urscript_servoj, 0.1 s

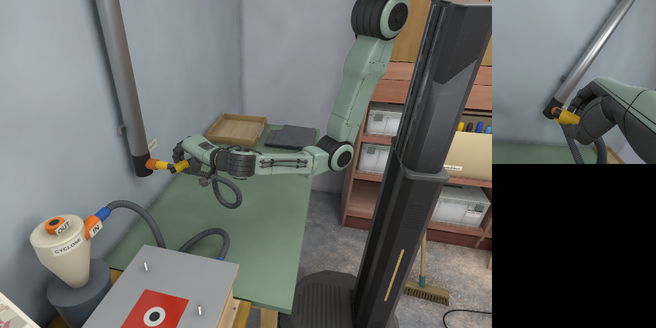R joints -41 8 98 -74 -76 72, 627 174 318, 59 -32 -74, 63 -40 67, 23, tips 20 33 148, 30 75 150, 9 74 150, -13 52 67. Torso joints 831. Base. Camera 236 980 838, 19 -84 -52, -98 -21 -1
servoj([-0.7114, 0.1336, 1.7170, -1.2897, -1.3183, 1.2566])
rq_move(205)
set_thumb([0.020, 0.033, 0.148])
set_index([0.030, 0.075, 0.150])
set_middle([0.009, 0.074, 0.150])
set_ring([-0.013, 0.052, 0.067])
set_torso([0.831])
set_base([0.000, 0.000, 0.0000])

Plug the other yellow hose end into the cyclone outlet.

servoj([-0.7193, 0.1663, 1.7037, -1.2624, -1.1509, 1.0674])
rq_move(237)
set_thumb([0.022, 0.062, 0.138])
set_index([0.028, 0.060, 0.145])
set_middle([0.007, 0.060, 0.143])
set_base([0.000, 0.000, 0.0001])
